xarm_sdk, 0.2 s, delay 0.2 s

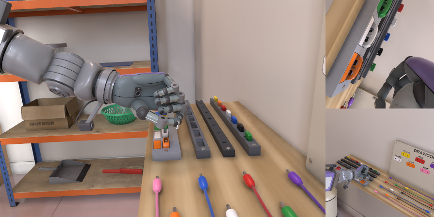R 676 160 67, 76 -55 -34, 58 81 -2, 0, tips 17 40 103, 20 53 103, 7 34 79, -8 30 71, -17 31 63. Base. Camera 740 -242 212, -22 94 -28, 98 21 -5
arm.set_servo_cartesian([675.8, 160.4, 66.9, -177.2, 70.2, 147.1])
arm.set_gripper_position(0)
arm.move_thumb(17.2, 39.8, 103.5)
arm.move_index(19.7, 52.9, 102.5)
arm.move_middle(6.6, 33.8, 78.7)
arm.move_ring(-7.9, 29.6, 70.6)
arm.move_little(-17.3, 30.7, 63.3)
base.move(0.0, 0.0, 0.0)

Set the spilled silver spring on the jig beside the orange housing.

arm.set_servo_cartesian([668.7, 165.6, 47.5, -172.6, 76.1, 152.9])
arm.move_thumb(17.5, 42.0, 102.3)
arm.move_index(19.9, 51.5, 101.9)
arm.move_middle(6.5, 33.6, 79.1)
arm.move_ring(-8.1, 29.4, 70.0)
arm.move_little(-16.7, 31.0, 64.2)
base.move(0.1, 0.0, 0.0)
